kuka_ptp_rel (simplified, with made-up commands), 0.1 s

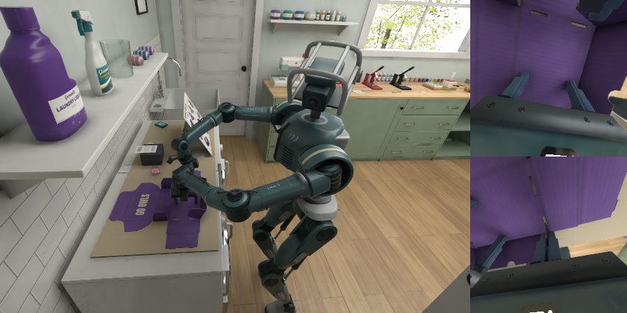R joints 89 17 -107 63 109 -86 43, 509 -105 911, -28 1 -96, 0 -100 -1, 3. L joints 76 14 -89 65 89 -70 -41, 545 10 878, 1 -27 -96, -100 -1 0, 75. Torso joints 420. Base. Camera 415 829 1671, -9 -83 -55, -100 8 4

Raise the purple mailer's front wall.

R: PTP_REL {A1 -1.40, A2 -2.51, A3 0.24, A4 -5.90, A5 0.82, A6 -2.05, A7 -3.18}
R: GRIP(0.0)
L: GRIP(76.2)
